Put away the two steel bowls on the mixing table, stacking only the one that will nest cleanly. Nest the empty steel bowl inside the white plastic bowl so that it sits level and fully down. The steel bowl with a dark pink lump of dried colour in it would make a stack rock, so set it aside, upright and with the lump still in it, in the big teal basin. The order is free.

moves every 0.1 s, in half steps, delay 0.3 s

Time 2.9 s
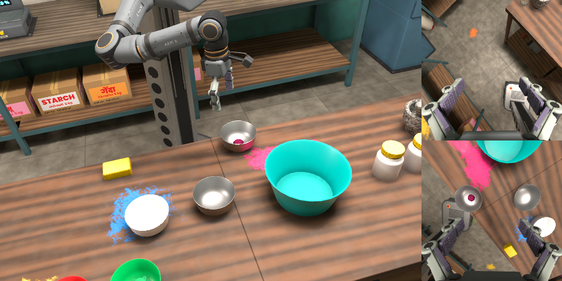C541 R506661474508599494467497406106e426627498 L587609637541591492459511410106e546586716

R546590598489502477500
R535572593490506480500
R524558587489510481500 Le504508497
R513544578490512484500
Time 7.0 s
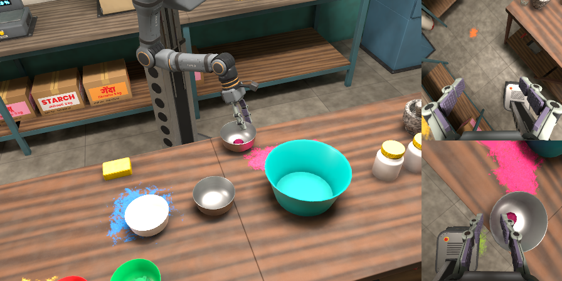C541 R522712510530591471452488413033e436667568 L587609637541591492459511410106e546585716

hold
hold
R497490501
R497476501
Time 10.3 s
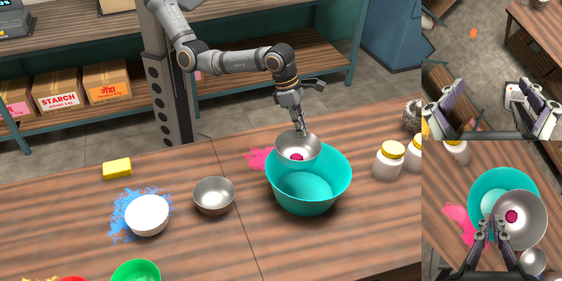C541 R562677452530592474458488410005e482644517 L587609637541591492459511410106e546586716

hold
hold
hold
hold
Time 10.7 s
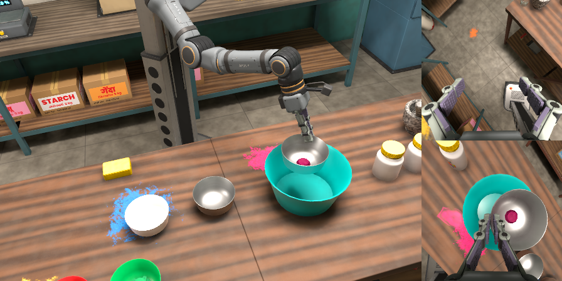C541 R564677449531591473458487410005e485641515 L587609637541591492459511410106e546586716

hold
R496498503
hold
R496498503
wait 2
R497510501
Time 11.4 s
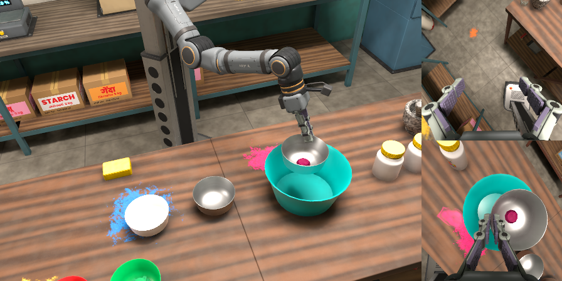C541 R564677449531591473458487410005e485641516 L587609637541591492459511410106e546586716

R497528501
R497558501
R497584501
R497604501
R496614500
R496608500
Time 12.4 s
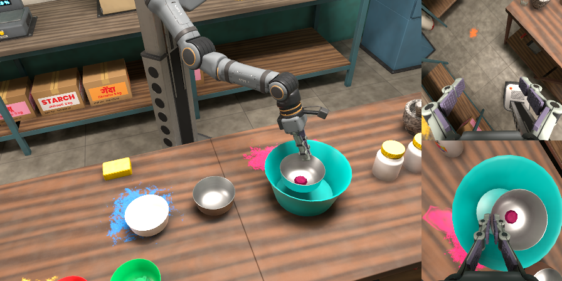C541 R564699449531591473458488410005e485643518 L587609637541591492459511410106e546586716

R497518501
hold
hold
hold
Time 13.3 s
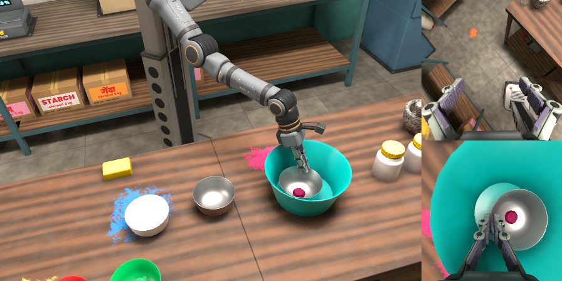C541 R564711449531591473458487410005e488641518 L587609637541591492459511410106e546586716

hold
hold
R497492501
R497482501
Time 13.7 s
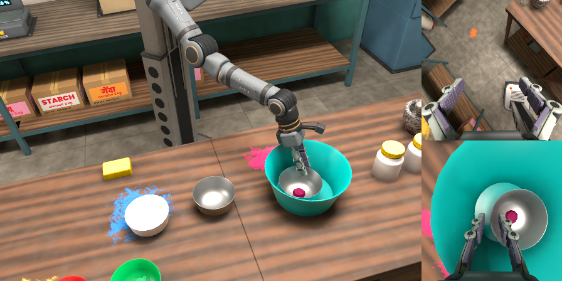C541 R564711449531591473458487410030e487641518 L587609637541591492459511410106e546586716

R496460500
R495436502
R491408505
R487386509
R479372516500500500520
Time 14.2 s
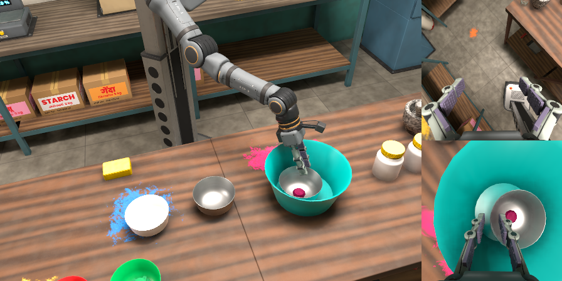C541 R564709449531591473458487410030e487642518 L587609637541591492459511410106e546586716

R473362524
R466364528502500501540
R465370530502500501540
R470390525502500501540
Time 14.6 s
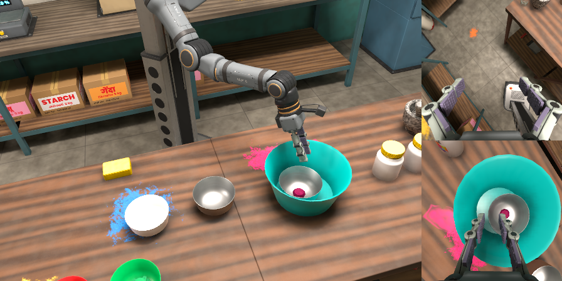C541 R563693450531591472458487410030e482645518 L587609637541591492459511410106e546586716

R477416520502500501540
R485448513502500501530
R490472506
R495488502
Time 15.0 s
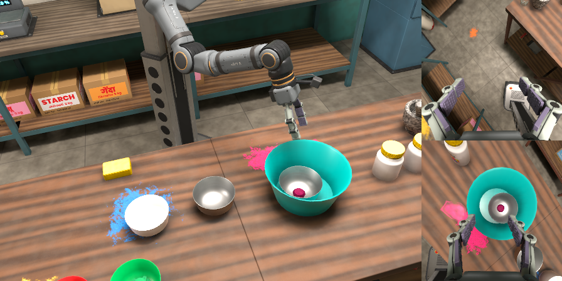C541 R557670455531591472458487410083e478646516 L587609637541591492459511410106e546586716

hold
hold
hold
R497492501 L496494503e503502499
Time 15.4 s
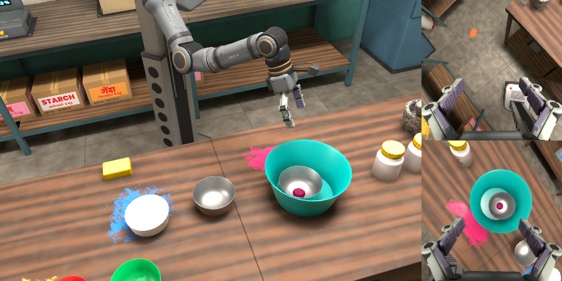C541 R556666456531591473458487410106e478646516 L587609637541591492459511410106e546586716

R497480501e503482499 L496480503e503490499
R497462501e503464499 L496462503e503470499
R498448499e503448499 L496448503e500452500
R497444501e503444499 L496446503e500446500
R497454501e502454501 L496456503e501456498
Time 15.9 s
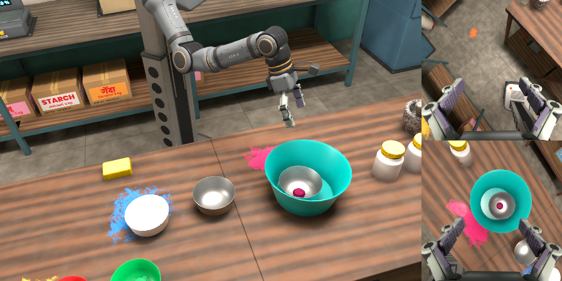C541 R556665456531591473458487410106e478645516 L587608637541591492459511410106e546585716

hold
hold
hold
hold
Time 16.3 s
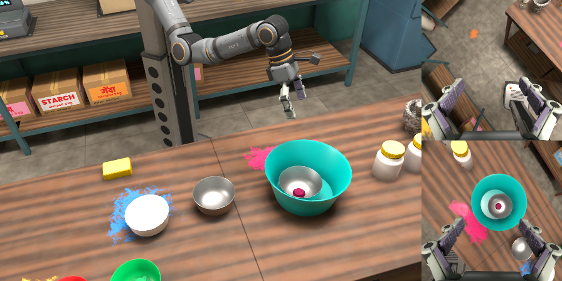C541 R556657456531591473458487410106e478637516 L587600637541591492459511410106e546578716

hold
hold
R489502499498504499500
R479510497498508499492
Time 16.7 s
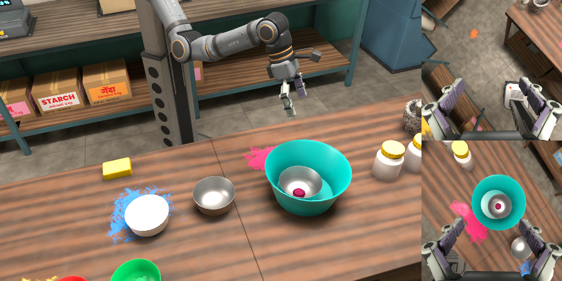C541 R556656456531591473458487410106e478636516 L587599637541591492459511410106e546577716

R464524491495518496500
R446536487494526495483
R430550484493534492500
R418558482491540491482
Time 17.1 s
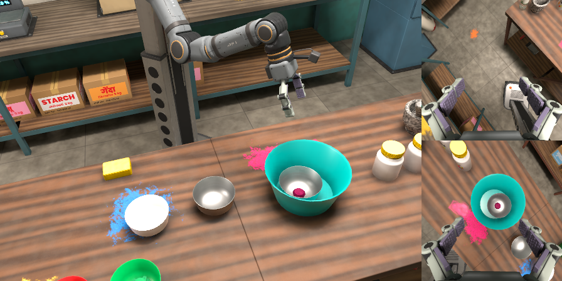C541 R555657456530591471456487411106e477636516 L587599637541591492459511410106e546576716

R409564480489544490500
R408566480488546492490
R408566480488546492500
R409566480488546492488
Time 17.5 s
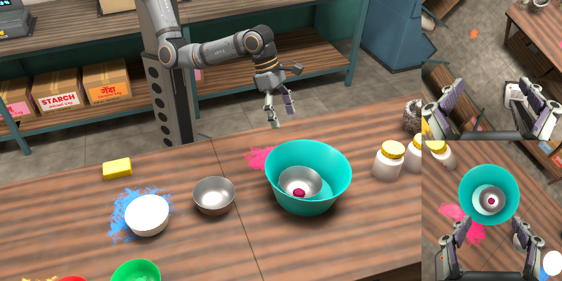C541 R544665453528588462440485421081e466642517 L587599637541591492459511410106e546576716

R410568479489546490500
R410568479489546490488
R411570477489544490500
R414572476488544492490
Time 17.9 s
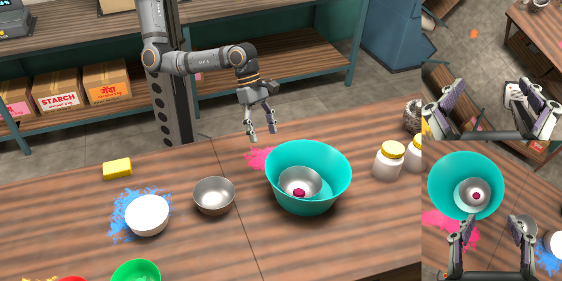C541 R530676450521584450421484440064e452646519 L587599637541591492459511410106e546577716

R422576473490542493500
R433578469490538493497
R451576467492530494500
R466570465495522496500
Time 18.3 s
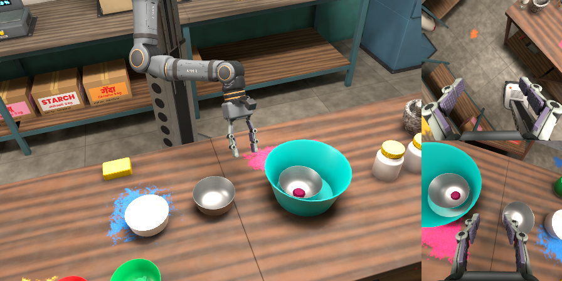C541 R516687446512580441408486463049e441647522 L587599637541591492459511410106e546576716

R481556471496512498500
R491538478
R498520490
hold
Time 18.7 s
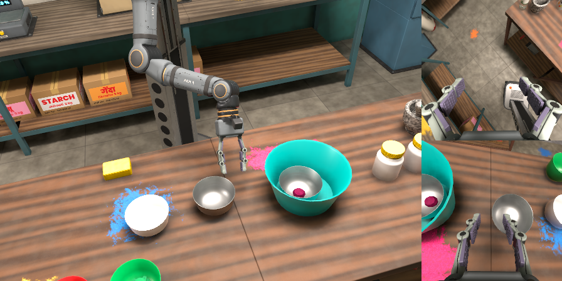C541 R509699440504578437403488479048e440648524 L587599637541591492459511410106e546576716

R500500500
hold
hold
hold
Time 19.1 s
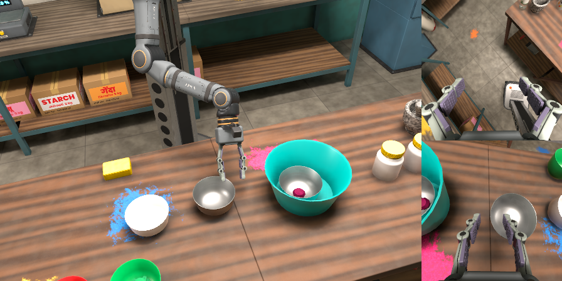C541 R508703438503577436403488480048e442649524 L587599637541591492459511410106e546576716

hold
R497506496500500500496
R498516490500500500491
R498530481
R498536477500500500490
R500534478
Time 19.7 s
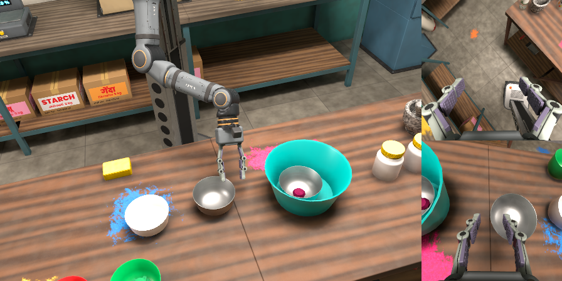C541 R508704438503577437403488480047e443649524 L587599637541591492459511410106e546576716

R499526484
hold
hold
hold
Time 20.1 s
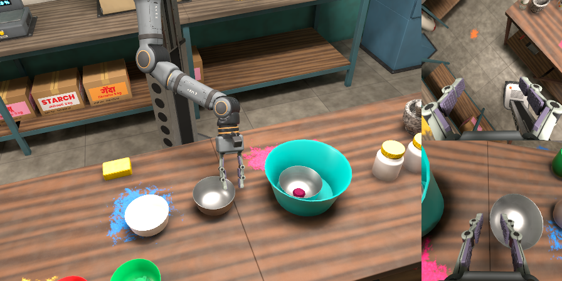C541 R508710434503577437403487480037e446648523 L587599637541591492459511410106e546576716

R497498501501500498463
hold
hold
R499498502500500500500
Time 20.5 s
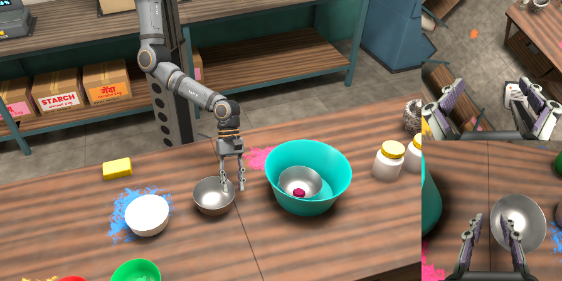C541 R508711434503577437403487480037e448648523 L587599637541591492459511410106e546576716

R499498502
hold
hold
hold
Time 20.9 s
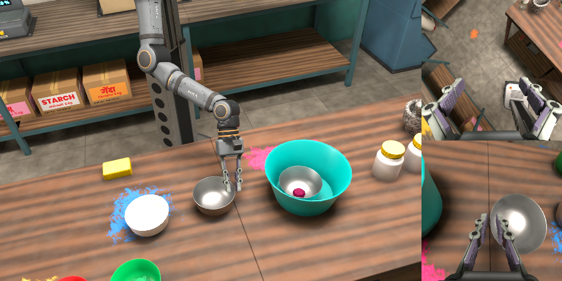C541 R508711434503578437403488480011e447648523 L587599637541591492459511410106e546576716

R498496499
R498486499
R497474501 Le503506499
R499452502
R499436502
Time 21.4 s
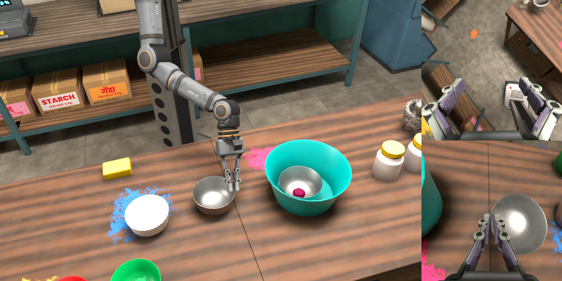C541 R508711434503578437403488480006e447648523 L587599637541591492459511410106e546576716

R497434501
R497444501
R497466501
hold
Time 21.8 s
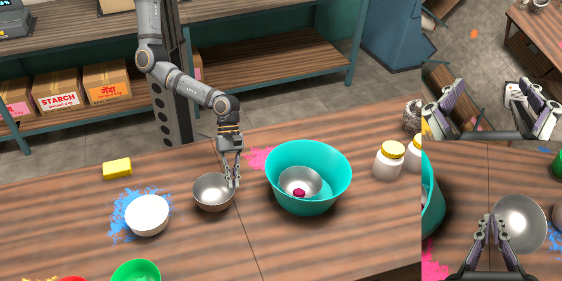C541 R508705434503577437403488480006e445648522 L587599637541591492459511410106e546576716

hold
hold
hold
hold
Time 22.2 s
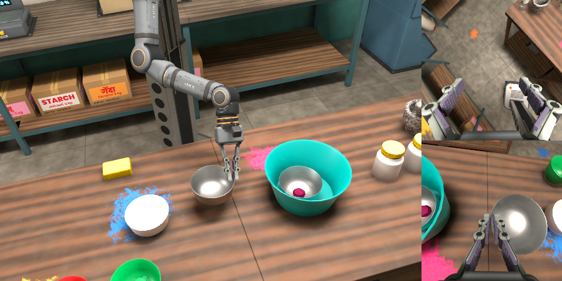C541 R508699434503578437403488480006e443646520 L587599637541591492459511410106e546576716

R490490497500502500500
R479484492500504500500
R456474481500510500500
R434468472500514500500
R409466463500520500500
R393466455500524500500
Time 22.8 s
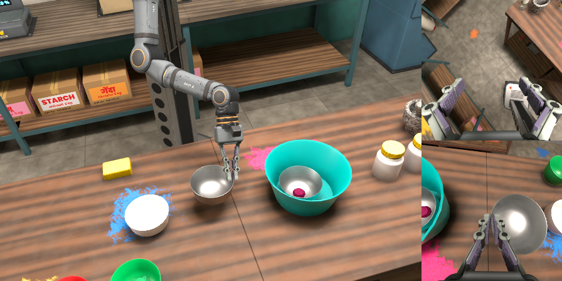C541 R507698433503578437403488481006e442646520 L587599637541591492459511410106e546576716

R380472450502526501500
R377476447502526501500
R374484448502526501500
R377490447500526500500
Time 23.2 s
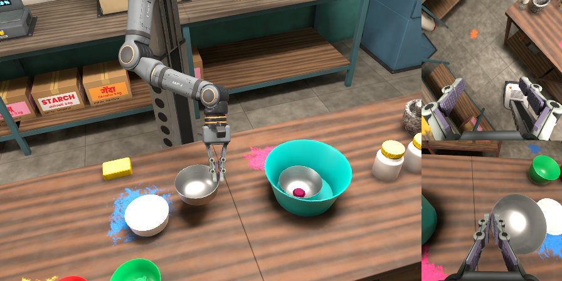C541 R495693428497578437401488490006e433640515 L587599637541591492459511410106e546576716

R383498452500524500500
R397502456500522500500
R419506470499516502500
R445506480499512502500
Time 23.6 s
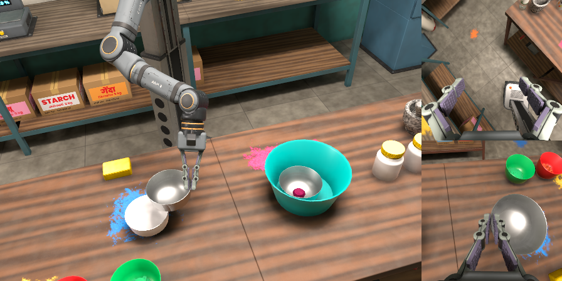C541 R476691419488578439401489504006e423630508 L587599637541591492459511410106e546576716

R469504491
R486500497
hold
hold
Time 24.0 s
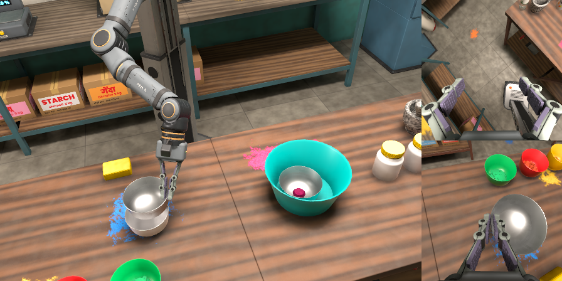C541 R461692413482578441402489514006e419625506 L587599637541591492459511410106e546576716

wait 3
R501496503
Le504508497
hold
hold
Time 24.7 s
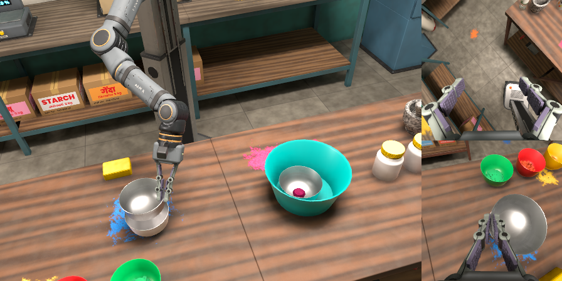C541 R460692412481578441402488516006e419624505 L587599637541591492459511410106e546576716

hold
hold
R496508503
R496520503
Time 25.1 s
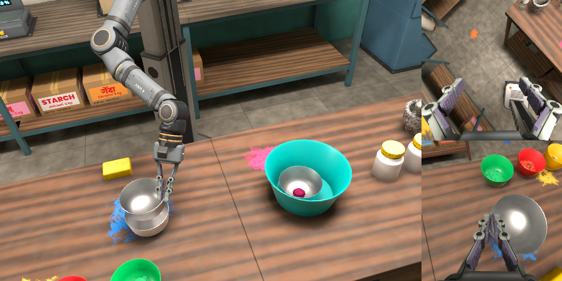C541 R460692412481578441402488516006e419625505 L587599637541591492459511410106e546576716

R496534503
R499540502
R502538501500500500500
R503530499
R505516498
